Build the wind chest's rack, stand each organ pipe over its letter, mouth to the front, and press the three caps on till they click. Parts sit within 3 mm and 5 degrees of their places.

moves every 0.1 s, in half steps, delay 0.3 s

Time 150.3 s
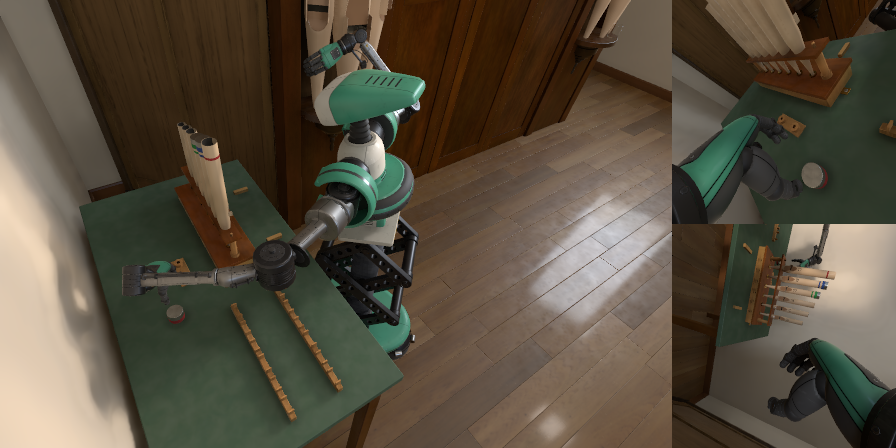C545 R486668641422553533464505407049t515515625i521579625m504579626r487579622l472581609e584697627 L394743417500600504509504400066t515494624i524413625m506413625r490460566l478461560e475685399

L500536498
L500524500
L500512500
hold
hold
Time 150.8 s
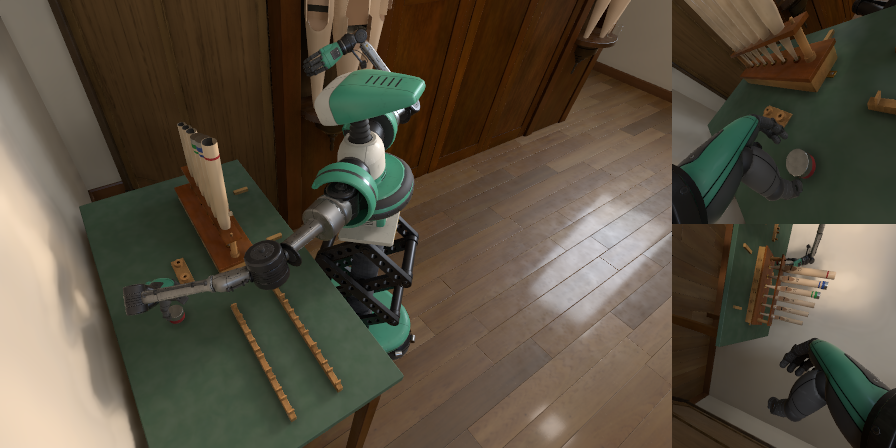C545 R486668641422553533464505407049t515515625i521579625m504579626r487579622l472581609e584697627 L393756415500600504504504400066t515494624i524413625m506413625r490460566l478461560e470690403

L500520500
L500540500
L498548502
L496542502e485512515
L498534500e487508513
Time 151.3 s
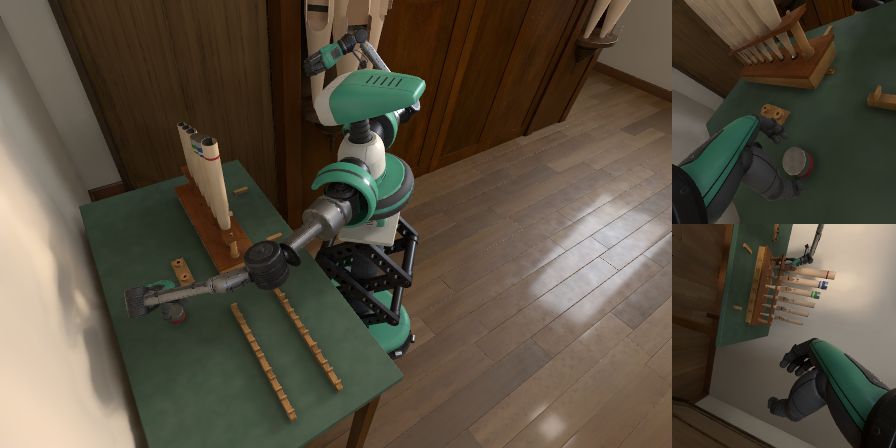C545 R486668641422553533464505407049t515515625i521579625m504579626r487579622l472581609e584697627 L394760415500600504504504400066t515494624i524413625m506413625r490460566l478461560e469691403

L500522500
hold
L500502500
L500500500
hold
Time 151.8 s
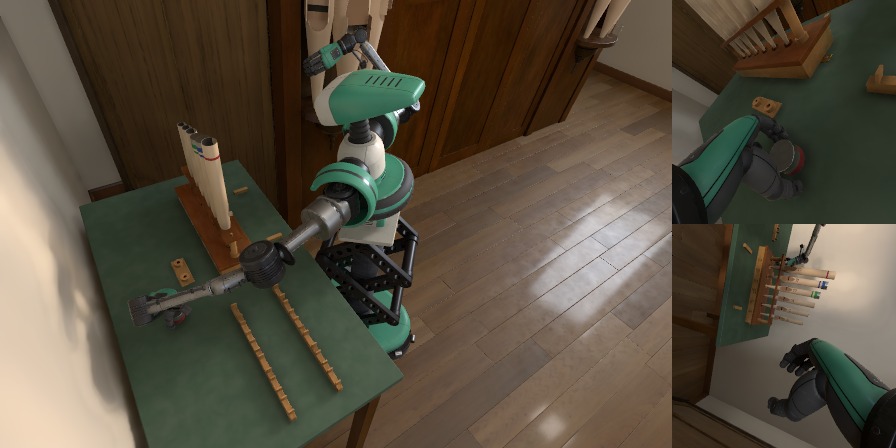C545 R486668641422553533464505407049t515515625i521579625m504579626r487579622l472581609e584697627 L393769415500600504504504400066t515494624i524413625m506413625r490460566l478461560e466694407

Lt500496500i500503500m500503500
Lt500491500i500509500m500508500
Lt500487500i500512500m500512500
Lt500489500i500511500m501511500
Lt500491499i500504499m500504499r500500499l500500499
Lt502479495i499510498m500509497r500500497l501500497
Lt503465489i498516496m499515495
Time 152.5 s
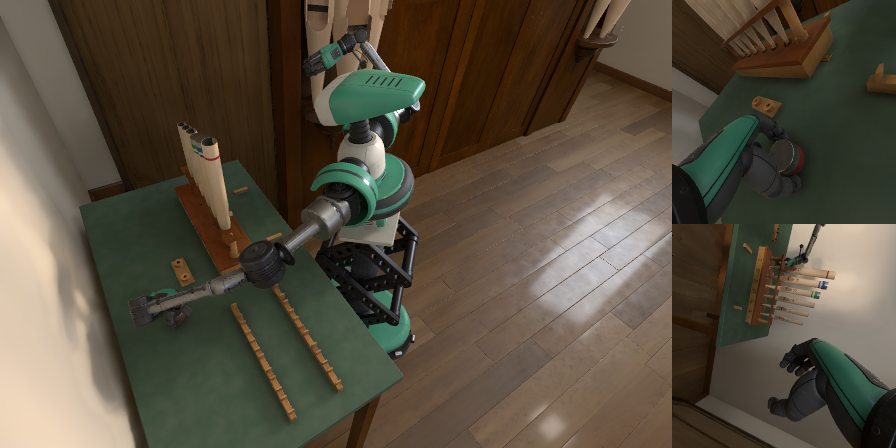C545 R486668641422553533464505407049t515515625i521579625m504579626r487579622l472581609e584697627 L393769415500600504504504400051t515486624i524421625m506420625r490460566l478461560e466695407

Lt504464488i498519496m500517495r500500497
Lt503465488i498521495m500519494r500500497l501500498
Lt503468490i498520496m500517495l500500498
Lt502472492i498516497m499514496r500500497l500500498
Lt502476494i498513498m499511498r500500497l500500498
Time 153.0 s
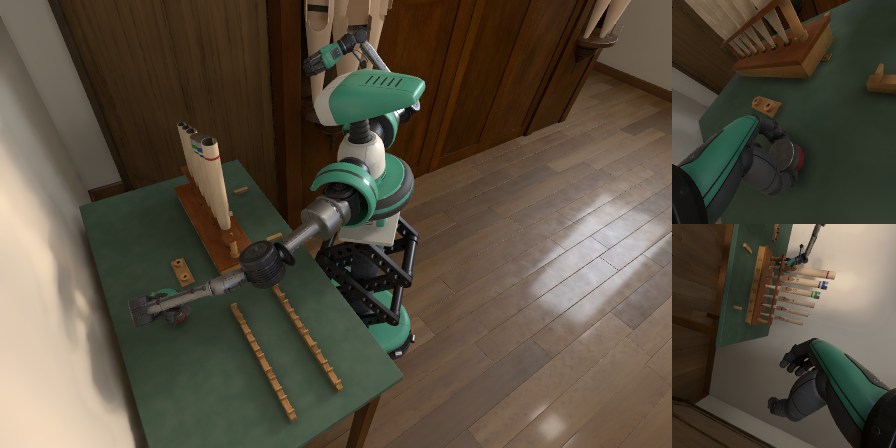C545 R486668641422553533464505407049t515515625i521579625m504579626r487579622l472581609e584697627 L393769415500600504504504400040t515479624i524424625m506425624r490460563l479461557e466695407

Lt501481496i499510499m500508499l500499498
L500496500t501480495i499512498m500509498r500499498l500499498
L500474500t503468490i499518496m500516495
L500448500t504463487i498521495m500518494l500499499
L502424502500496500500t504461486i498523494m500520493r499499499l500499499
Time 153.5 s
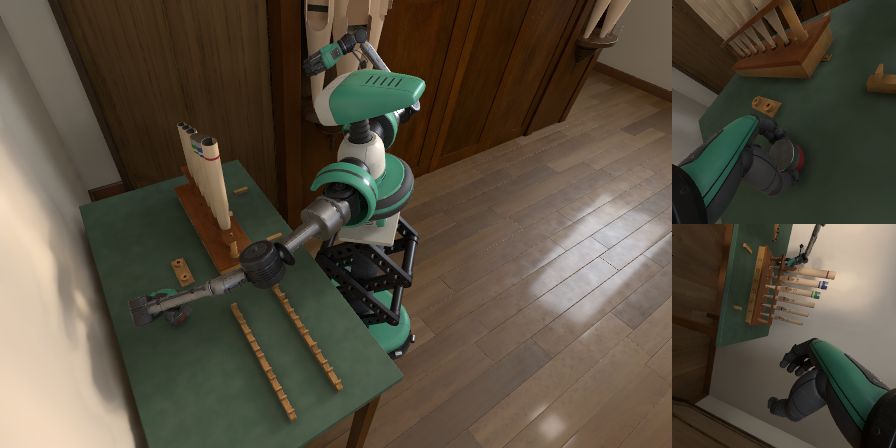C545 R486668641422553533464505407049t515515625i521579625m504579626r487579622l472581609e584697627 L393769415500600504504504400041t515480624i523424625m506425625r490460559l479460554e466695407

L504406504500492500500l500499499
L503384508500486500500l500499499
L505370513500480498500t504460485r500499499
L507362515502476498500
L507358515502474500500
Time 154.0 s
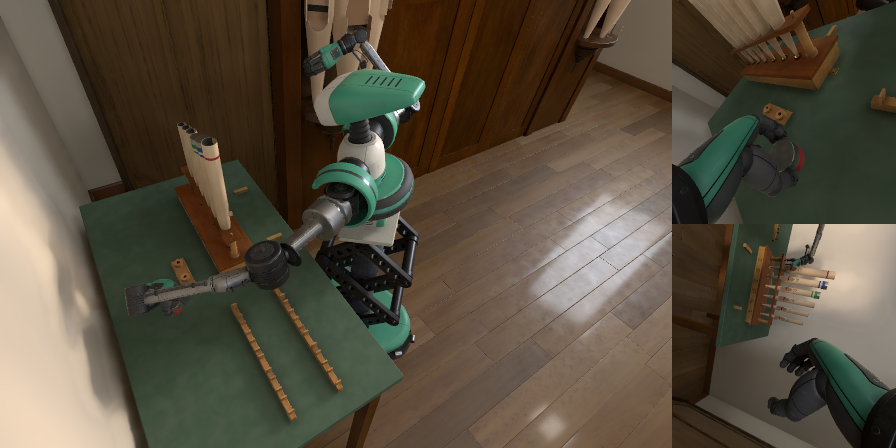C545 R486668641422553533464505407049t515515625i521579625m504579626r487579622l472581609e584697627 L393755416499600504506504400040t515480624i525426625m506426625r490459557l478459552e471689402

L507358513500474500500
L507358515500474498500e515474491
L505358514500474498500e502472500
L505356514502474500500e495470508
L507360515500474500500e487466513
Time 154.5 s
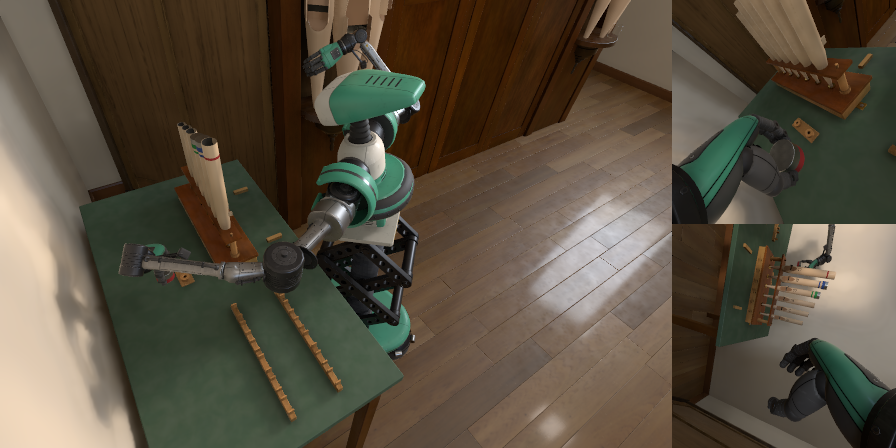C545 R486668641422553533464505407049t515515625i521579625m504579626r487579622l472581609e584697627 L395719419498600503527504404039t515480624i525426625m506426625r490458556l478458551e481683396

L508358519500472500500
L513362529500470498500
L518366544500466498500
L528376563500464500500
L537388580500460500500t506460485i496522494r500499499
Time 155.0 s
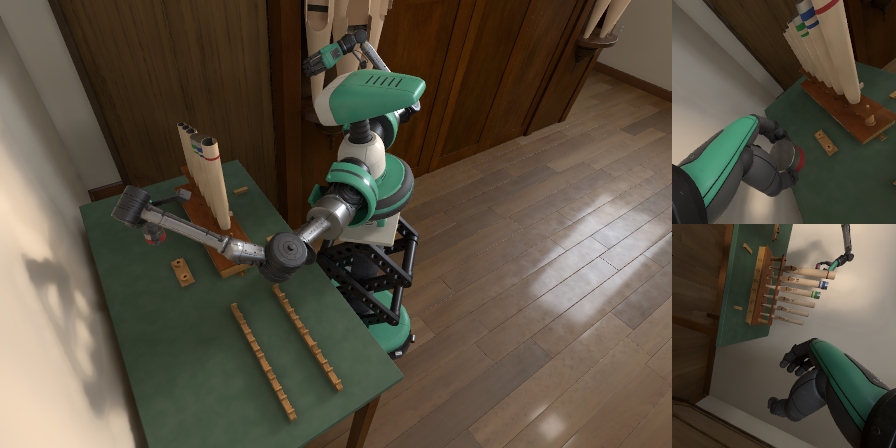C545 R486668641422553533464505407049t515515625i521579625m504579626r487579622l472581609e584697627 L397682423498600503550504413039t515480624i525426625m506426625r490458556l478458551e479674397

L545406595500458500500e499458514
L550420607500458500500e496458518
L553436615500458500500e496456522
L553448617500458498500
L552456611500460498500
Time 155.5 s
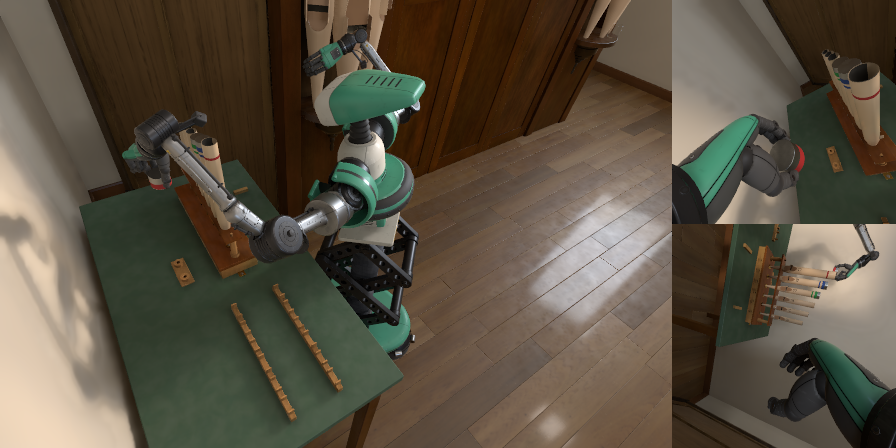C545 R486668641422553533464505407049t515515625i521579625m504579626r487579622l472581609e584697627 L405651440497600502576504435040t516480624i524426625m506426625r490457556l478458551e477664402

L547464601502464500500
L540480586502470500500
L534500569502476498500t502460485i498522494e496468526
L520524542500486498500
L508540519500494500500
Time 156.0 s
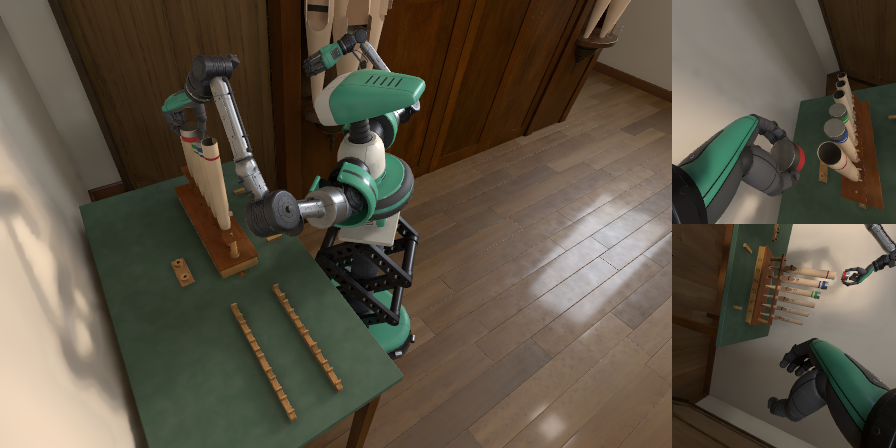C545 R486668641422553533464505407049t515515625i521579625m504579626r487579622l472581609e584697627 L418638469496600501594504466040t517480624i523426625m506426625r490457556l478458551e474652410

L502540504
L500526500
L500512500
L500504500
hold
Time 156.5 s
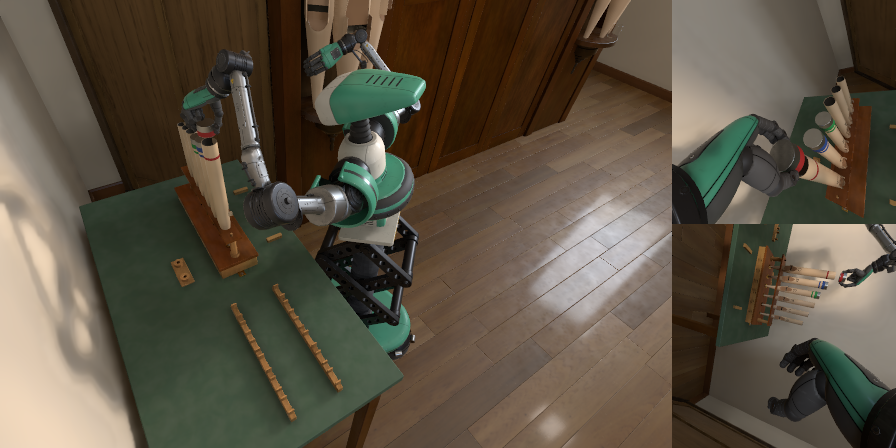C545 R486668641422553533464505407049t515515625i521579625m504579626r487579622l472581609e585697627 L423644479496600501597504478040t516480624i523426625m506426625r490457556l478458551e473650411

hold
L502510496500500496500
L502522496499500494500
L502526498
L502524500
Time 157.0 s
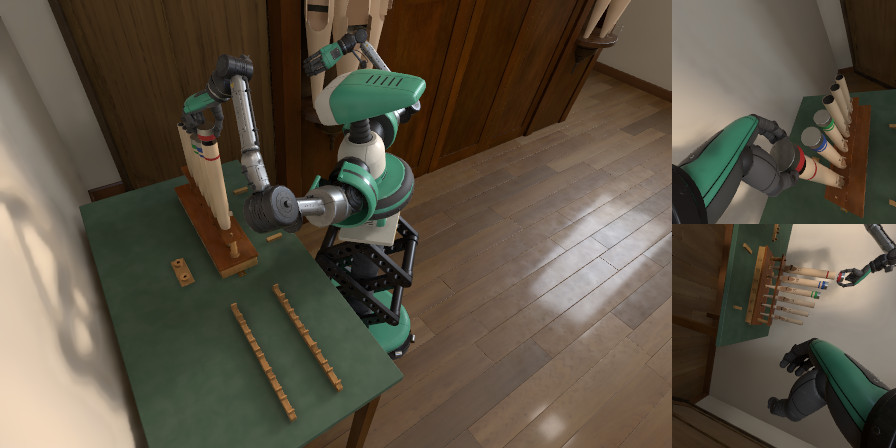C545 R486668641422553533464505407049t515515625i521579625m504579626r487579622l472581609e585697627 L423645479497600501597504477040t516480624i523426625m506426625r490457556l478458551e473651411

L502526500
L500530498
L500528498
L500526500
L500522500
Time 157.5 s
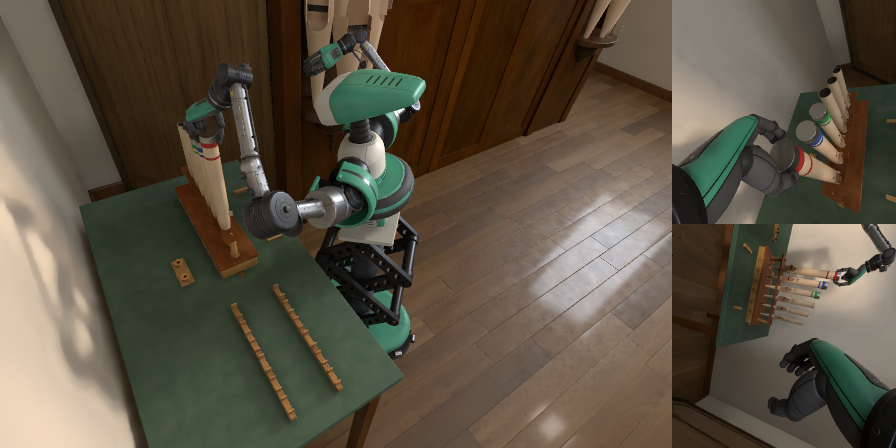C545 R486668641422553533464505407049t515515625i521579625m504579626r487579622l472581609e585697627 L424652479499600500597501477040t516480624i523426625m506426625r490457556l478458551e473654409

L500518500
hold
L498514500
hold
hold
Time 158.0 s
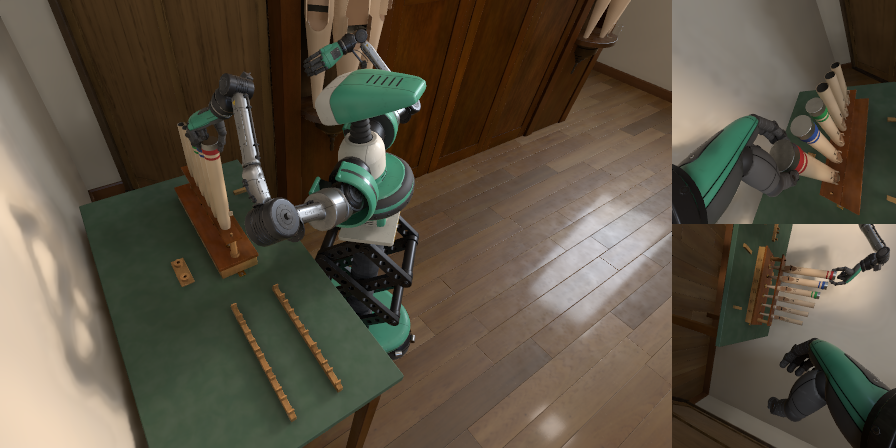C545 R486668641422553533464505407049t515515625i521579625m504579626r487579622l472581609e585697627 L424657479498600501597502477039t516480624i523426625m506427625r490457556l478458551e474657406

Lt501469490i499516496m500514496
L498510498t500489498i500506499m500505499
Lt500501500i500499500m500499500
L496506500t500501500i499498500
Lt500501500i499498500m500498500
